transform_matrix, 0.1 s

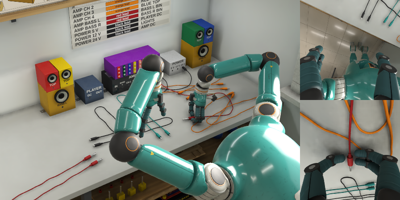R 435 -248 1, 10 14 -98, -79 62 1, 20, tips 0 -19 130, 12 17 130, -12 18 130. L 372 167 258, 0 0 -100, 0 -100 0, 126, tips 0 75 145, 12 -74 147, -12 -74 147. Base. Camera -384 1224 1231, 49 -67 -56, -80 -59 2
right matrix: -0.608 -0.787 0.101 0.435 -0.774 0.616 0.145 -0.248 -0.177 0.010 -0.984 0.001; gripper: 0.020; thumb: 0.000 -0.019 0.130; index: 0.012 0.017 0.130; middle: -0.012 0.018 0.130
left matrix: 1.000 0.000 0.000 0.372 0.000 -1.000 0.000 0.167 0.000 0.000 -1.000 0.258; gripper: 0.126; thumb: 0.000 0.075 0.145; index: 0.012 -0.074 0.147; middle: -0.012 -0.074 0.147
base: 0.000 0.000 0.000

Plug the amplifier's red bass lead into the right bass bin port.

right matrix: -0.608 -0.787 0.104 0.437 -0.773 0.617 0.146 -0.246 -0.179 0.008 -0.984 0.000; gripper: 0.010; thumb: 0.000 -0.014 0.130; index: 0.012 0.013 0.131; middle: -0.012 0.013 0.130
